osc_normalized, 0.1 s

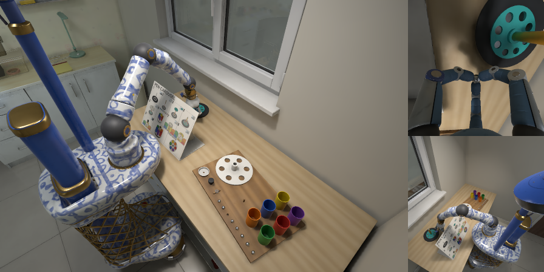R 574 174 807, 16 7 -98, 93 -36 12, 11, tips 0 -13 132, 12 7 132, -11 6 131. Base. Camera -57 -713 1675, 45 56 -70, 78 -62 0

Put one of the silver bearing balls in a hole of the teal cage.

[0.029, 0.143, -0.022, -0.002, -0.008, -0.022, 1.00, 0.000, 0.000, 0.000, 0.000, 0.000, 0.000, 0.000, 0.000, 0.000, 0.000, 0.000, 0.000]
